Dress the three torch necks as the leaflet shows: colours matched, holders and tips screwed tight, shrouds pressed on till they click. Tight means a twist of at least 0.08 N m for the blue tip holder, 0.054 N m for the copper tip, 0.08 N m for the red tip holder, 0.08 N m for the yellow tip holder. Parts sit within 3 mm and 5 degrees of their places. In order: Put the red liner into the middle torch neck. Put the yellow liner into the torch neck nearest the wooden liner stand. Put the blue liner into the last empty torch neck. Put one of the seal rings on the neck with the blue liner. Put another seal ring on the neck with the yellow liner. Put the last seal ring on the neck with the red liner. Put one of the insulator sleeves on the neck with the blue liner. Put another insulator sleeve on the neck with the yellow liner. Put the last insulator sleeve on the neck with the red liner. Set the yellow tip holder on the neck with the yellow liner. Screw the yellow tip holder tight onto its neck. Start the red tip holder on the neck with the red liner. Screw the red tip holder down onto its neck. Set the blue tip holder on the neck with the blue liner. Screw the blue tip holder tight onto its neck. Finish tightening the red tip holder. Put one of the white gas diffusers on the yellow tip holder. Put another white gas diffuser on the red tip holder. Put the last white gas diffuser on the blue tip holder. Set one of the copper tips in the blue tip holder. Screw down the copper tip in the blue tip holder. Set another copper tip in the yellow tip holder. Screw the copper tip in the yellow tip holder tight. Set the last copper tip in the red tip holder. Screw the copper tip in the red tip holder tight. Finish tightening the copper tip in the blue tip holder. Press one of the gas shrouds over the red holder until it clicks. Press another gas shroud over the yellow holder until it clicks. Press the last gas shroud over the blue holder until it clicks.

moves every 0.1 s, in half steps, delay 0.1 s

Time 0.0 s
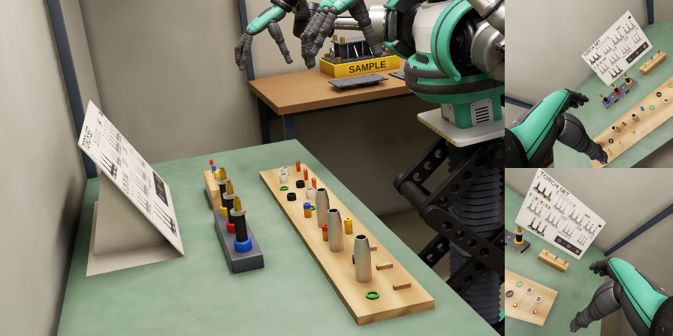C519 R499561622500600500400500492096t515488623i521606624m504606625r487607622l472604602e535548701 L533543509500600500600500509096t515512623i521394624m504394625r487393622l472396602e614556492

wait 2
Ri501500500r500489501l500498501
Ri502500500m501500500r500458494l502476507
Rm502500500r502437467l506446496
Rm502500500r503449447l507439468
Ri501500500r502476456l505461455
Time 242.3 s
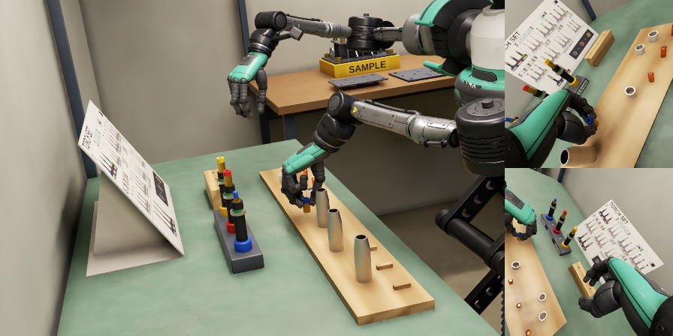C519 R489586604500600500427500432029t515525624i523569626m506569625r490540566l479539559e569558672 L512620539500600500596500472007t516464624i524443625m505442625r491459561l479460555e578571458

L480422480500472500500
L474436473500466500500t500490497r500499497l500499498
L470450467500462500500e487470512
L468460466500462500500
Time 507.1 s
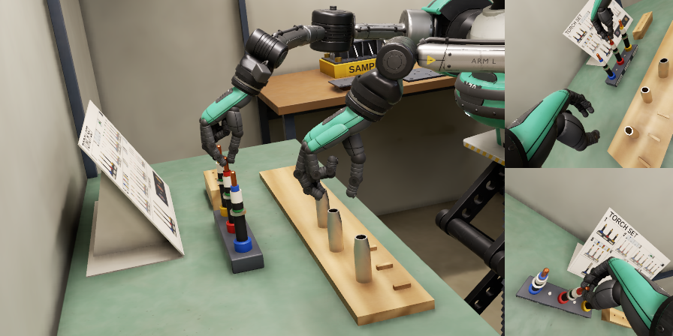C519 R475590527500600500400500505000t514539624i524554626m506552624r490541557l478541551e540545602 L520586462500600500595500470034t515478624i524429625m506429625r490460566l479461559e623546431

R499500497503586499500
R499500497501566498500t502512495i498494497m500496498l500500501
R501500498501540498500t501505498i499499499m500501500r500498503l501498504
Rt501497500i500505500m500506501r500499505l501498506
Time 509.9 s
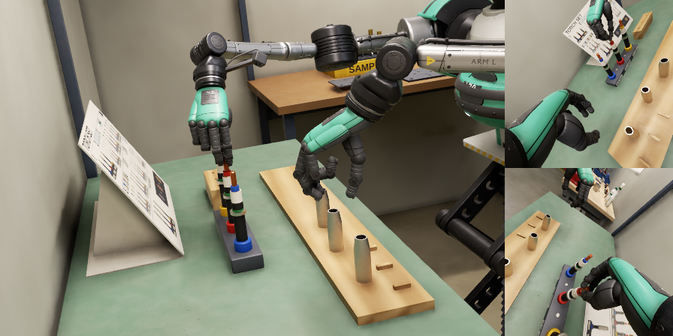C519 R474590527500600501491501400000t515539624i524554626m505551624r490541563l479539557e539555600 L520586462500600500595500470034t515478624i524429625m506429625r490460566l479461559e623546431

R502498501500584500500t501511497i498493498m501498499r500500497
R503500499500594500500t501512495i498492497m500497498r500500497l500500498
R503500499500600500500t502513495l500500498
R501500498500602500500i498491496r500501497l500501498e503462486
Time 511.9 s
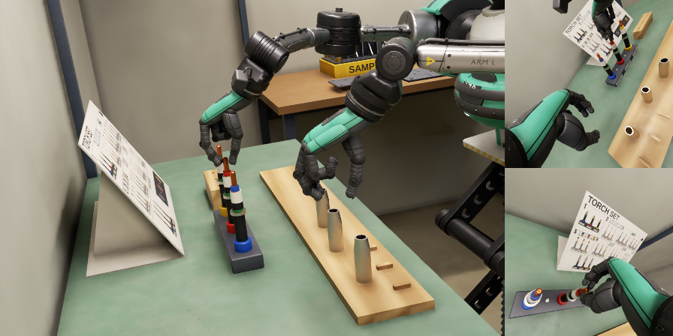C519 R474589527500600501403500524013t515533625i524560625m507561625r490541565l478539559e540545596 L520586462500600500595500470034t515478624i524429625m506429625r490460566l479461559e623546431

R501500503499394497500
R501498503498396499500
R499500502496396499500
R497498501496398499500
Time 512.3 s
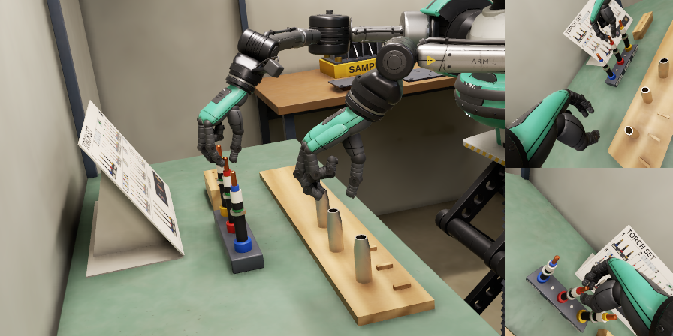C519 R475590527500600502413501451012t515533625i524560625m507560626r490541566l479539560e538549612 L520586462500600500595500470034t515478624i524429625m506429625r490460566l479461559e623546431

R497498501496400499500t500503500i500499500m500498500
R498498499498408499500t500506500i500495500m500494500
R498500499498420499500
R498500499498430499500t500506500i499500500m500494500
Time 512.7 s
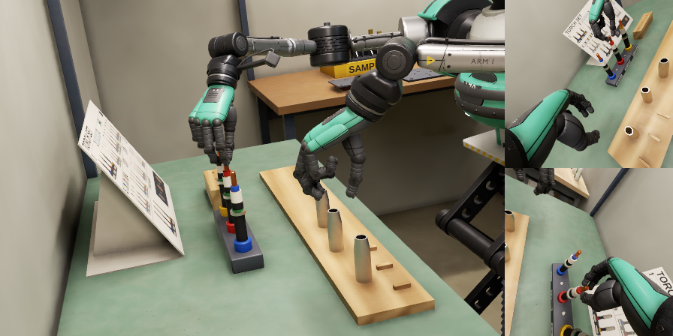C519 R474589528500600501465501406008t515536625i524559626m507558626r490541566l478539560e538555609 L520586462500600500595500470034t515478624i524429625m506429625r490460566l479461559e623546431

R500500500498454499500t500503499i500498499m500498499
R502500501t500506497i499495498m499497498l500500499
Rt501511495i499493498m499495497r500500497l500500497
Rt501510496l501500497
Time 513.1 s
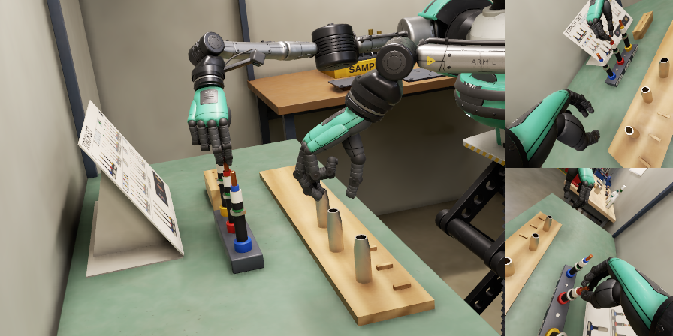C519 R474590527500600500498500400002t515539625i524558625m507554625r490541566l478539559e539554597 L520586462500600500595500470034t515478624i524429625m506429625r490460566l479461559e623546431

R500498500500502500500t501509497m500496498r500500497
R500498500502524501500m500498499r500500497l501501498
R502498501502552501500l501501498e490506577
R504498501499568502500r500500497l500500498
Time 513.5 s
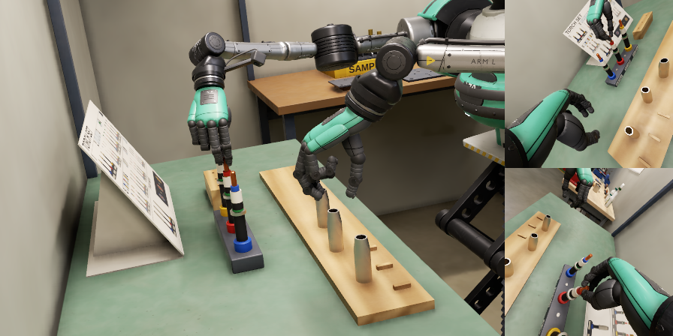C519 R474590527500600501492501400000t515540624i524557625m506552624r490540562l479540556e539555600 L520586462500600500595500470034t515478624i524429625m506429625r490460566l479461559e623546431

R502500501499580502500t501511497i499494498r500500497l500500498
R503500499500592500500t502511496i498493497m500497498l500500498
R503500497500600500500t503512495i498492497r500501497l500501498e503464516
R501500496500602500500l500501498
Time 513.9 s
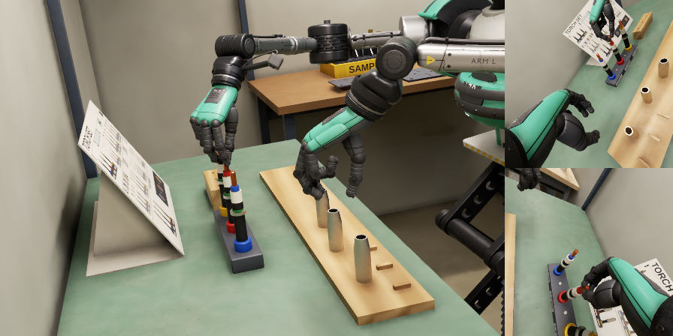C519 R475590528500600501440501420000t514541624i524557625m506552624r490540559l479540553e538553613 L520586462500600500595500470034t515478624i524429625m506429625r490460566l479461559e623546431

R501500498500600500500t503512496m500497499
R499500497500600500500r500501499l500501499
R499500497500602500500e509476420
R499500497502602501500
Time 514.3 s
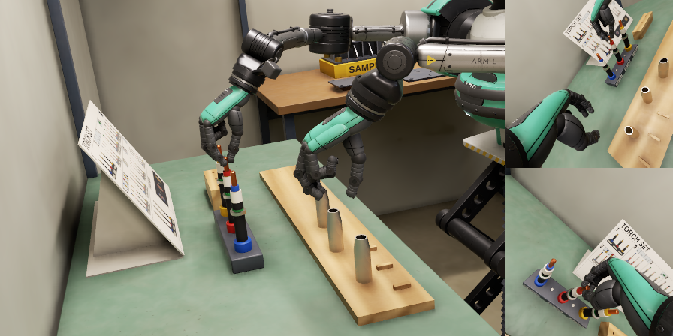C519 R475590527500600500402500480000t514540624i524556625m506551624r490541557l478541551e539547608 L520586462500600500595500470034t515478624i524429625m506429625r490460566l479461559e623546431

R499500497502602501500t504513495m500499499r499501499
R499500497501596498500t503510496i499495498
R500500500501566498500t502504499i500499500m500499500r500501500
R500500500502532501500t502500500i500502500m500499500r501499500
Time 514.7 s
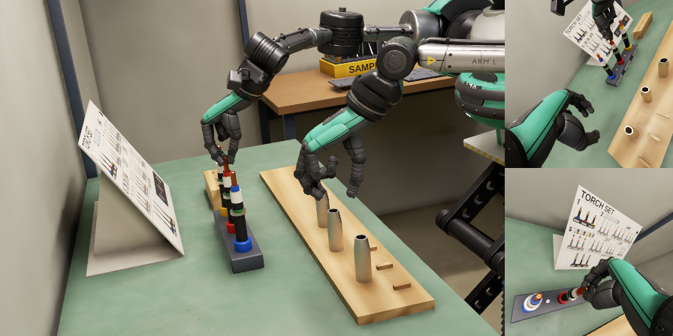C519 R475590526500600500413500549000t512540624i524555625m506552624r490542556l478542551e543545586 L520586462500600500595500470034t515478624i524429625m506429625r490460566l479461559e623546431

R500500500500506500500t502499500i500502500m500500499
R502500501501488498500t502499500i500503500m500502500
R500502500501454498500t502498500i500503500m500503500e478490564
R500502500501418498500t502494500i500506500m500508500r500500502l500499501
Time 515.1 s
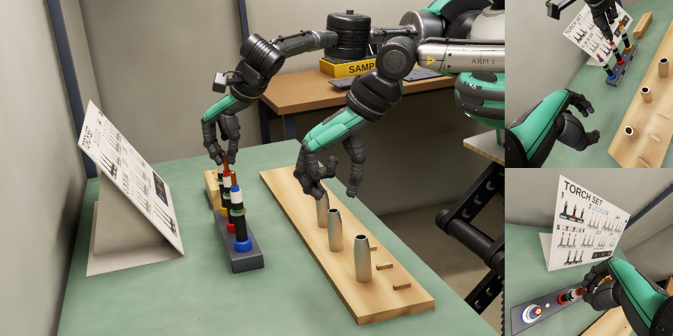C519 R475590527500600500418499557003t512537624i524557625m506553624r491542556l478542551e545546582 L520586462500600500595500470034t515478624i524429625m506429625r490460566l479461559e623546431

R501502503499398497500t502492500i500506501m500511501r500499504l500500503
R502500505499392497500t501494500i500503501m500510501r499501505l500499504e480506610
R502498505499392497500t501497500m500504501r499499506l501497504
R501498503499392497500l501498505
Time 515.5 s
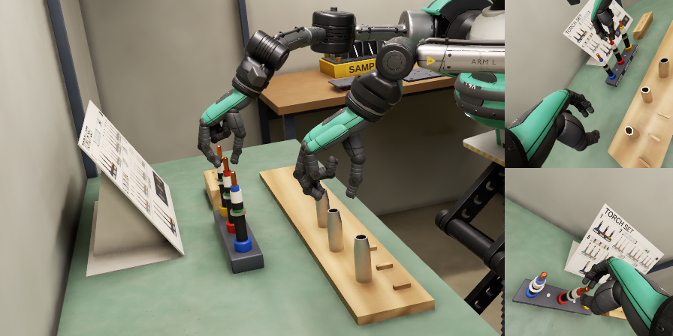C519 R475590527500600501400500495018t515530624i524564626m506563625r491541560l478541554e539545604 L520586462500600500595500470034t515478624i524429625m506429625r490460566l479461559e623546431

R500500500496394499500t500501500r500498503e495532547
R499500502496398499500r500500502
R500498500503424508500r500500502l500500502
R501500496512456519500l500500501
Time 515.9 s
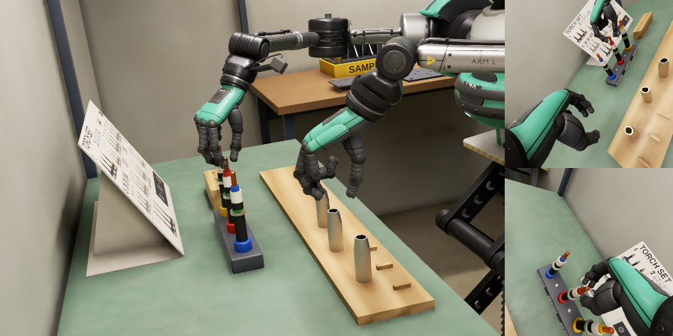C519 R475590527500600502431501428018t515530624i524563626m506564625r490540564l479539558e538551614 L520586462500600500595500470034t515478624i524429625m506429625r490460566l479461559e623546431

R505500493517478528500
R507500494518484530500
R507500498518486530500
R507502498518486532500e503480510
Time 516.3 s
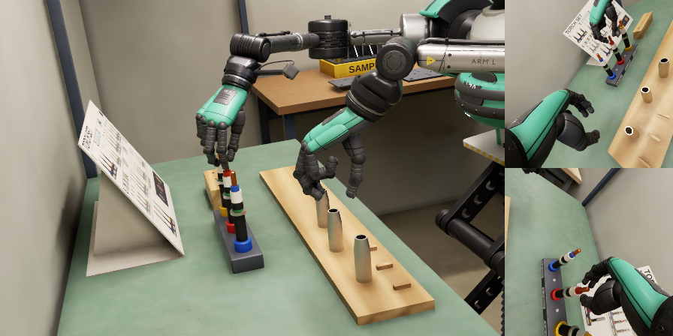C519 R475590527481598511450500414018t515531624i524563626m506564625r490540566l478539560e538551615 L520586462500600500595500470034t515478624i524429625m506429625r490460566l479461559e623546431

R504502500518486532500
R504502500516486532500
R506504500515486534500
R507504498513486535500
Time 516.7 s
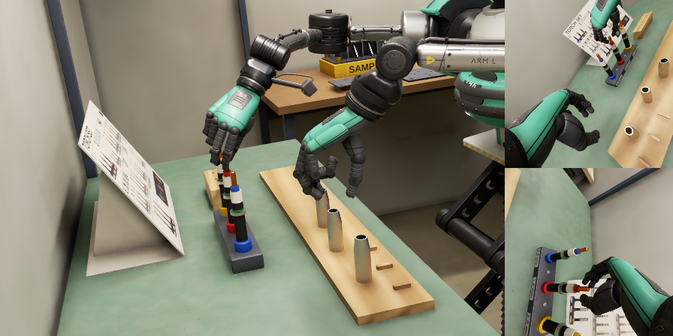C519 R475590527458588520459500409018t515531624i524563626m506564625r490540566l478539560e539547616 L520586462500600500595500470034t515478624i524429625m506429625r490460566l479461559e623546431

R507504498511486532500
R504504501511488528500
R504502501507492520500
R502500501505496510500
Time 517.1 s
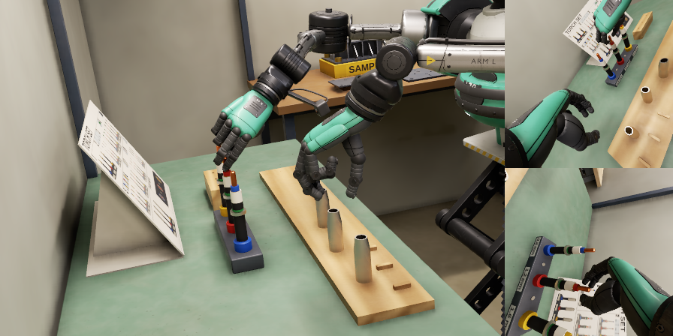C519 R475590527436574522468500405018t515531624i524563626m506564625r490540566l478539560e539547619 L520586462500600500595500470034t515478624i524429625m506429625r490460566l479461559e623546431

hold
R500500500
hold
hold
R501502498499498502500t500503500i500497499m500497500
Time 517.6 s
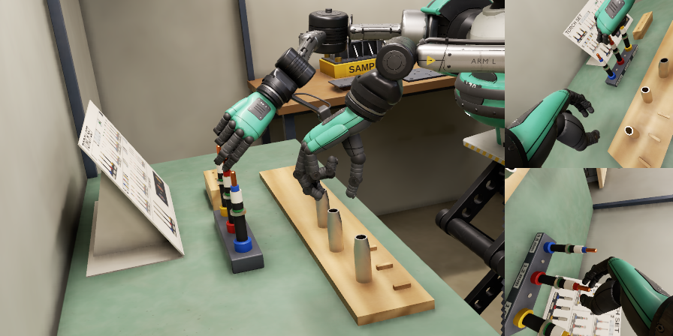C519 R475590527433571522470501405018t515531624i524563626m506564625r490540566l478539560e539547620 L520586462500600500595500470034t515478624i524429625m506429625r490460566l479461559e623546431

R501504496497498501500t501505499i499496499m500498499
R501504498t500501500i500497500m500499500
Rt500503500i500496500m500496500
Ri500496501m500497501
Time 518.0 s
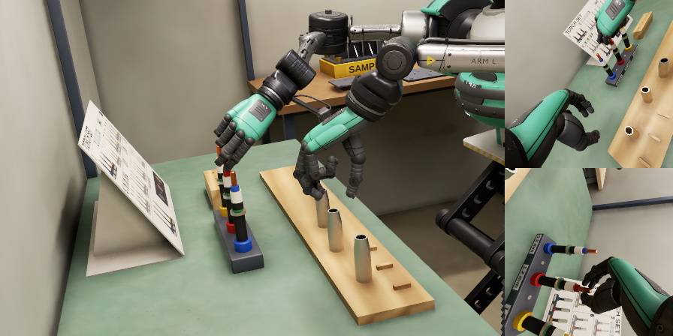C519 R475591526432571521470499404012t515534624i524559625m506562625r490540566l478539560e539548620 L520586462500600500595500470034t515478624i524429625m506429625r490460566l479461559e623546431

Rt500503500i500495500m500496500
Rt500504500i500494500m500495500
Rt500499500i500500499m500495500
Rm500495500
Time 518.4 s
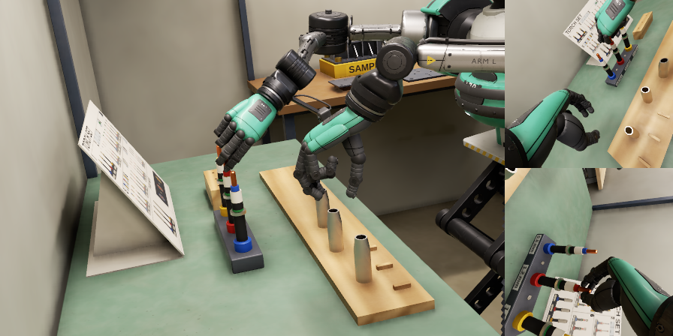C519 R476591526432571521470499404006t515535625i524556626m506556625r490540566l478539560e539548620 L520586462500600500595500470034t515478624i524429625m506429625r490460566l479461559e623546431

Rt500506498i499494498m500498499
Rt502519494i497487497m500493496r500500498l501500498
R500500500500504500500t503526490i497484495m499490494r500500497
R500500500500516500500l501500497
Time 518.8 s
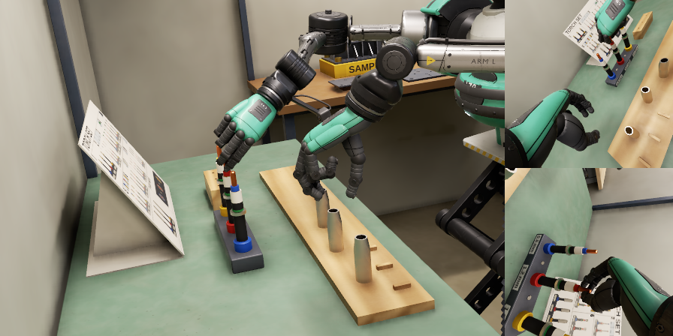C519 R476591526432571521470499405003t515537624i524555626m506554625r490540565l479539559e539548620 L520586462500600500595500470034t515478624i524429625m506429625r490460566l479461559e623546431

R499500497500530500500m499490494r500500497
R498500495502538501500t503525489i495485493m500489493r500500497l501500497
R498500495502540501500t503526488i494485493m500489493e499492440
R499500497502540501500t505530486i494484493m499487493r500500497l500500498
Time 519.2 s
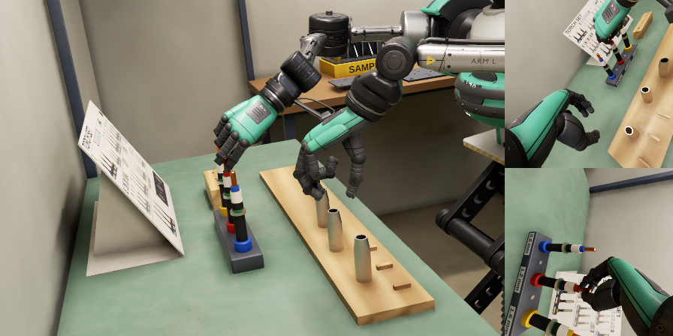C519 R475591526439571535450499413001t514537624i526552626m507554624r490540561l479539555e538548613 L520586462500600500595500470034t515478624i524429625m506429625r490460566l479461559e623546431

R499500497500540500500t506534483i494483492m497486492l500500498
R499498497500542500500t506531485i495484492m497487493r500501497l500500498
R499500497502540501500t507534482i493484492m496486492l500501498
R499500497502540501500
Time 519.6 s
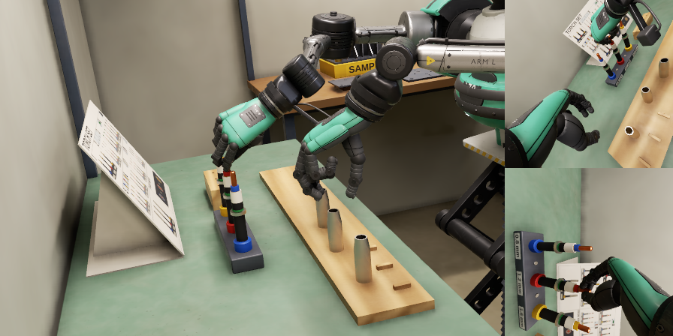C519 R475591526452571551427499432001t514537624i526551625m508554625r490540558l479539553e539548601 L520586462500600500595500470034t515478624i524429625m506429625r490460566l479461559e623546431

R499500497502540501500r500501499l500501499
R499500497502540501500i492486493l500501499
R501500498502536501500e520526435
R500500500502524501500t509534482m496484491r499501499l500501499
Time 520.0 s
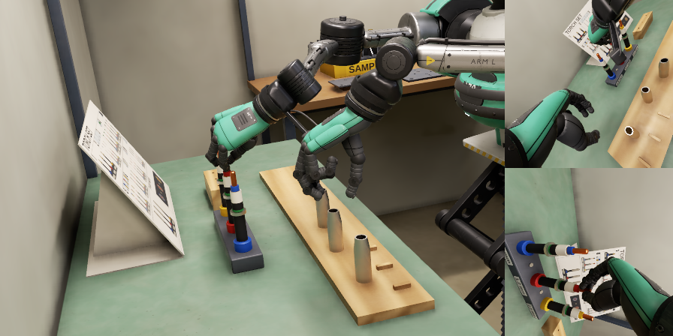C519 R475591525468571563411499455001t513537624i525551625m509555625r490541557l478541551e542549587 L520586462500600500595500470034t515478624i524429625m506429625r490460566l479461559e623546431

hold
hold
Rt509532483i498484492r500501499
R501498503500500500500t502523488i498483492m501481489
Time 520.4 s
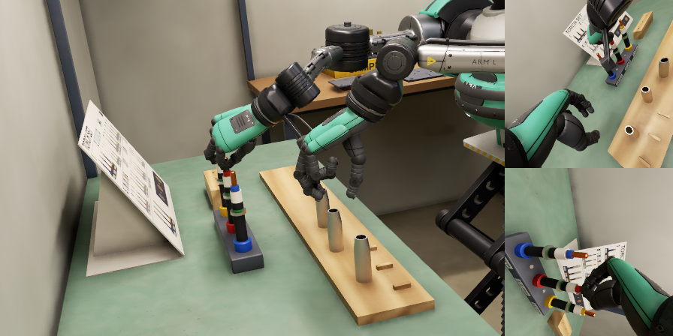C519 R475591525472571565408499461000t519544622i521552625m504556626r490542556l478542551e545552581 L520586462500600500595500470034t515478624i524429625m506429625r490460566l479461559e623546431

Rt501526487m501484491
Rm501483491
hold
R499498504t501526486
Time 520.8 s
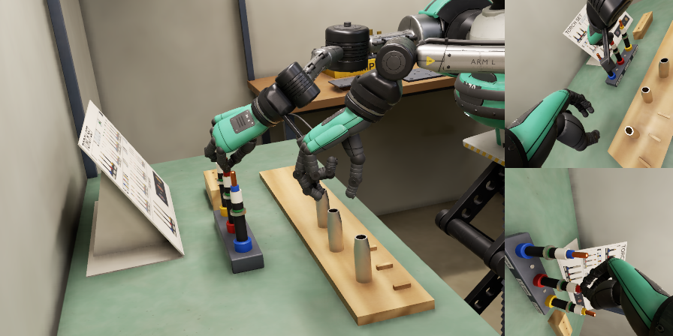C519 R476591524473571565408500461000t518545622i525551625m500556626r490543556l478542551e545552581 L520586462500600500595500470034t515478624i524429625m506429625r490460566l479461559e623546431

hold
R501498503500500500500m505483490
Rt501525486i495484493
Rt500524486m504482490
hold
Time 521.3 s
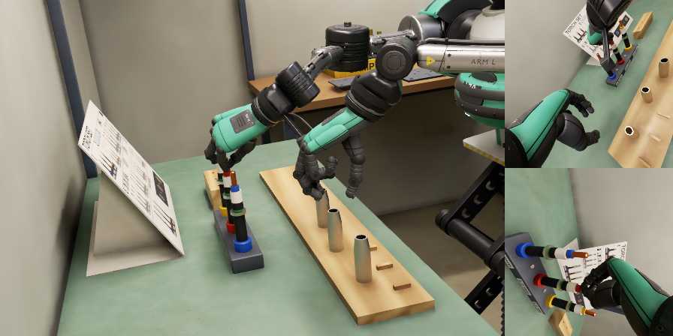C519 R476591525473571565408500462000t518545622i521553626m503557626r490543556l478542551e545552581 L520586462500600500595500470034t515478624i524429625m506429625r490460566l479461559e623546431

Rt502524485
Rt503524485i502483492
hold
Rt502520488i501485493m499484492
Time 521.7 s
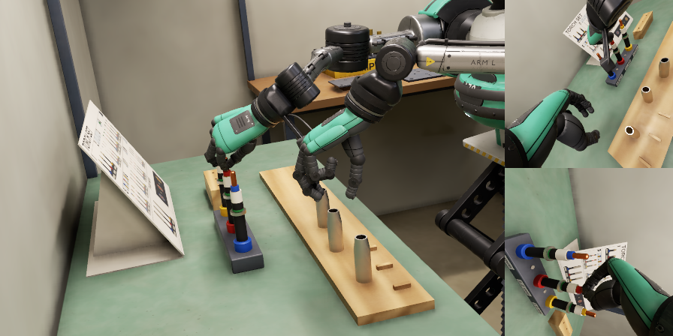C519 R476592524473571565408500462000t517544621i521552625m506557626r490543556l478542551e545552581 L520586462500600500595500470034t515478624i524429625m506429625r490460566l479461559e623546431

R498498506500504500500t499506495i499498499m500493497
R497496507502508501500t497495499i497506502m500499500
R496494509t498494499i498507502m500501500
Ri498506502m500502500
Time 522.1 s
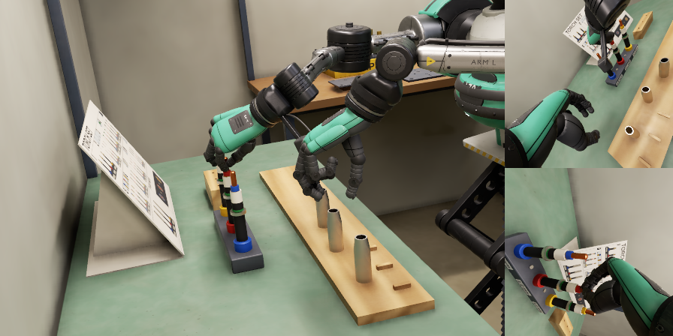C519 R475591524475571566406500465000t516542620i521554626m506558627r490543556l478542551e545553579 L520586461500600500595500470034t515478624i524429625m506429625r490460566l479461559e623546431

Rt499496501i499503500m500502499
Rt499495502i499504499m500504499r500499502l500499501
Rt499492503i501507498m500504499r500499504l500499504
Rt499493503i502507498r500498507l501498506
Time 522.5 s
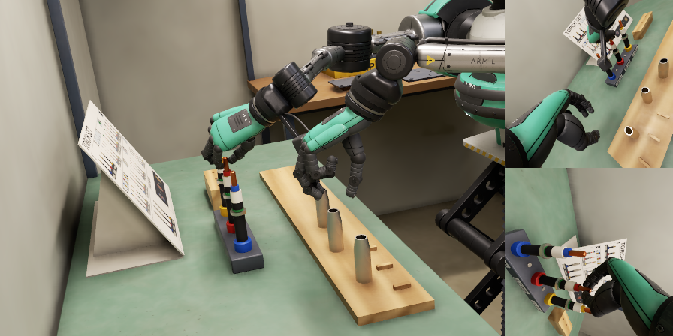C519 R475591526475571566406500465011t515535621i519561627m506561626r490542557l478541551e545552580 L520586462500600500595500470034t515478624i524429625m506429625r490460566l479461559e623546432

R501500498t500497502i503503499l500500504
R501500498i503499500m500499500l500500503
Rm500499500r500500502l500500502
Rr500500502
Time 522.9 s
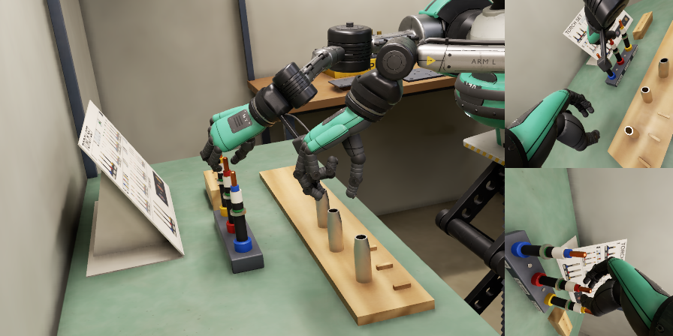C519 R475591525475571566406500465018t514531624i523565625m506563626r490540563l478540557e546553579 L520586462500600500595500470034t515478624i524429625m506429625r490460566l479461559e623546431

Rt500500501i501499500r500500502
Rt500501501i500498500r500500502l501500501
R500492500
R500476500i500499500
R501458498500496500500l500499501
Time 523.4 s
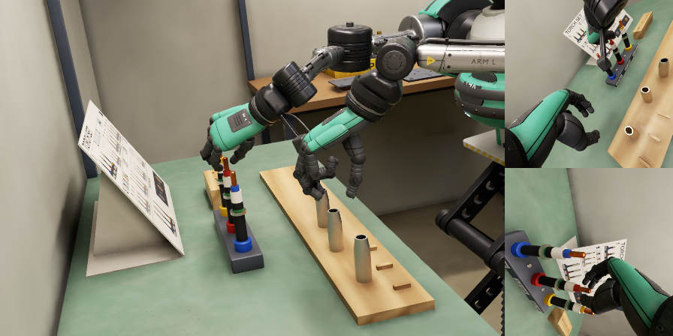C519 R475590525475571566406500465016t515531624i524562626m506562626r490540566l479540559e546552579 L520586462500600500595500470034t515478624i524429625m506429625r490460566l479461559e623546431

R504448495500488500500
R505450491500478500500
R507466488500468500500
R508482484500462500500
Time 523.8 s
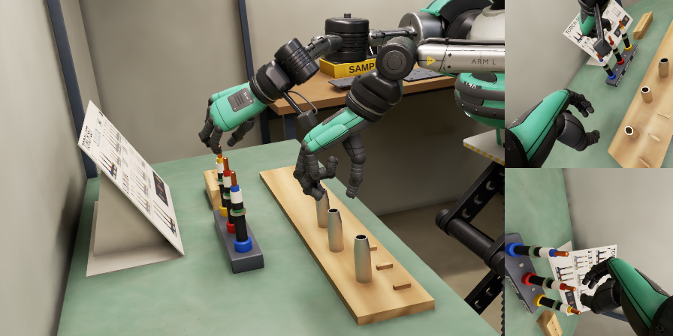C519 R475580524467570563411500454016t515532625i524562626m506562626r490540566l478539559e545548582 L520586462500600500595500470034t515478624i524429625m506429625r490460566l479461559e623546431

R507494481500460500500e485492546
R508498479500460500500e487494540
R508498478500460500500e490496539
R508498478498460499500
